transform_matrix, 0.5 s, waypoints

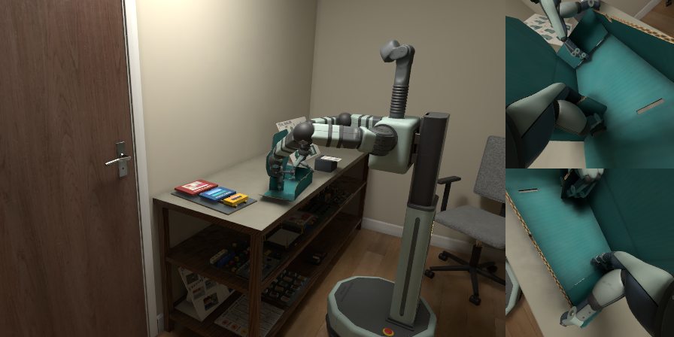R 503 -59 829, -44 -16 -89, 83 31 -46, 81, tips 13 -17 100, 17 96 101, 4 97 102, -7 97 98. L 556 121 794, 0 -2 -100, -37 93 -1, 0, tips 16 -27 103, 18 -37 104, 4 -35 104, -10 -34 100. Base. Camera -232 1632 1413, 51 -81 -29, -84 -54 2
right matrix: -0.351 0.829 -0.436 0.503 0.937 0.311 -0.161 -0.059 0.002 -0.465 -0.886 0.829; gripper: 0.081; thumb: 0.013 -0.017 0.100; index: 0.017 0.096 0.101; middle: 0.004 0.097 0.102; ring: -0.007 0.097 0.098
left matrix: -0.927 -0.375 -0.001 0.556 -0.375 0.927 -0.015 0.121 0.007 -0.014 -1.000 0.794; gripper: 0.000; thumb: 0.016 -0.027 0.103; index: 0.018 -0.037 0.104; middle: 0.004 -0.035 0.104; ring: -0.010 -0.034 0.100
base: 0.000 0.000 0.000

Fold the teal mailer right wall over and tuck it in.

right matrix: -0.618 0.630 -0.470 0.511 0.786 0.493 -0.374 -0.072 -0.004 -0.600 -0.800 0.837; thumb: 0.013 -0.018 0.099; index: 0.018 0.097 0.100; middle: 0.003 0.097 0.101; ring: -0.011 0.098 0.098
left matrix: -0.925 -0.379 -0.002 0.557 -0.379 0.925 -0.011 0.123 0.006 -0.010 -1.000 0.796; thumb: 0.018 -0.061 0.083; index: 0.013 -0.015 0.089; middle: 0.005 -0.025 0.097; ring: -0.009 -0.033 0.099
